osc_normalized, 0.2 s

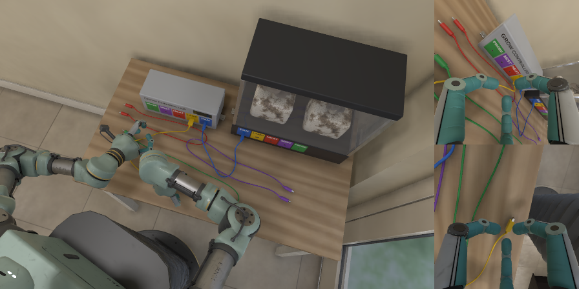R 384 33 60, 3 -17 -98, -99 10 -5, 24, tips 0 -20 133, 17 10 133, -17 10 133. L 492 236 129, 88 9 -46, 46 5 89, 30, tips 0 23 132, 20 -12 133, -20 -12 133. Base. Camera 245 -186 1101, 33 17 -93, 54 -84 4

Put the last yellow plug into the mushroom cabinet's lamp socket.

[-0.003, 0.000, 0.002, -0.003, 0.012, -0.009, 0.66, 0.000, 0.000, 0.000, 0.000, 0.000, 0.000, 0.000, 0.000, 0.000, -0.004, 0.008, 0.001, 0.000, 0.006, -0.008, 0.57, 0.000, 0.000, 0.000, 0.000, 0.000, 0.000, 0.000, 0.000, 0.000, 0.000, 0.000, 0.000]
